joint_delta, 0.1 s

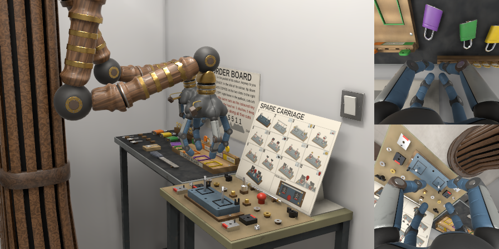R joints 13 -19 -1 130 0 -111 -97, 374 -304 184, 0 0 -100, 10 100 0, 78, tips 0 -49 179, 49 0 179, 0 48 179, -48 0 179. L joints 10 17 1 78 2 -86 -57, 706 353 99, 16 -1 -99, -69 72 -12, 24, tips 0 22 179, 22 0 178, 0 -22 179, -22 0 179. Torso joints 679. Base. Camera -354 -1538 598, 46 86 -23, 88 -47 0

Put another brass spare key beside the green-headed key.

R500500500500500500500501t500500500i500500500m500500500r500500500 L532515513467504533460499i500500500m500500500r500500500 B500500500
